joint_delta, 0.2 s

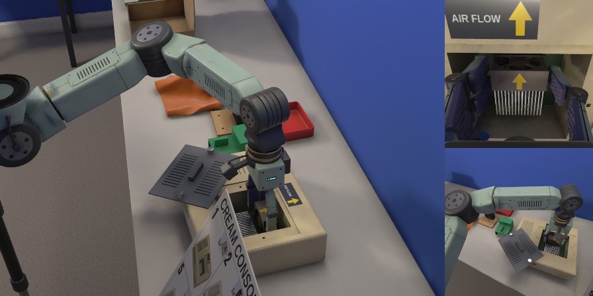R joints -17 108 88 88 73 92 106, 707 -266 847, 0 0 -100, 3 -100 0, 67. Torso joints 541. Camera 436 -1158 1706, 17 78 -60, 97 -24 -4

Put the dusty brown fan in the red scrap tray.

R500500500500500500500483
